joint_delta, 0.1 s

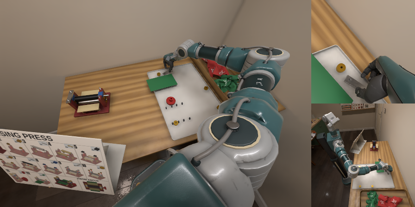R joints 61 78 -78 82 78 -36 11, 559 -481 844, 2 0 -100, 100 -3 2, 15, tips 15 26 124, 15 67 126, 6 44 74, -10 40 66, -21 39 59. Torso joints 674. Base. Head -36 58. Camera 108 -47 1381, 43 -31 -85, -59 -80 0

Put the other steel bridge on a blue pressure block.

R497498499497503502498501t500500500i500500500m500500500r500500500l500501500 B500500500
